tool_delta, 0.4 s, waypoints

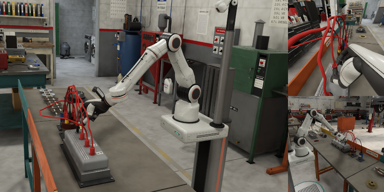R -318 588 1502, -55 79 -27, -44 1 90, 5, tips 25 47 155, 25 83 157, 9 64 89, -14 61 79, -31 59 72. Base. Camera 1622, 2 26 96, 100 -6 0

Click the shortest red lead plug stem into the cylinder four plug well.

R493499510500500500495t502515493i503486492m500500500r500500499l501500500 B500500500
